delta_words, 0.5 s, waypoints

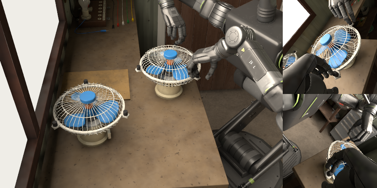R 140 712 1212, -1 100 -3, 49 -2 -87, 28, tips 14 24 124, 24 69 125, 6 65 121, -10 40 66, -21 39 60. L 212 709 959, -3 100 2, 86 4 -51, 29, tips 15 -24 125, 21 -68 124, 4 -69 125, -12 -70 121, -27 -72 109. Base. Camera 1698, -1 64 77, 100 1 0

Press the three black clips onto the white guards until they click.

R left 1 down 16 away 4 tipaway 2 open 6t500500500i500500500m501511509r500500499l500500500 L right 3 down 17 near 2 tipnear 1 tipright 2 open 1t500501499i500497503m500500500l500500500 B500500500
